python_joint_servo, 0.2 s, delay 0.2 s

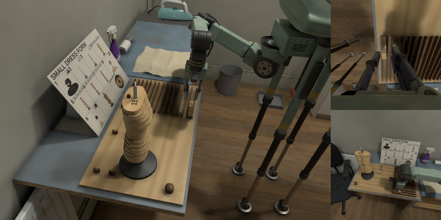R joints 32 104 -70 117 -69 99 6, 575 204 115, 3 2 -100, 99 -11 3, 30. Torso joints 601. Base. Camera 643 1059 756, 3 -76 -65, -100 -8 4
arm.servo_j([0.553, 1.820, -1.215, 2.050, -1.209, 1.734, 0.111])
arm.gripper.move(0.030)
torso.move(0.601)
base.move(0.000, 0.000, 0.000)

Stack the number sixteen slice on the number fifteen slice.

arm.servo_j([0.580, 1.799, -1.314, 2.109, -1.247, 1.639, 0.112])
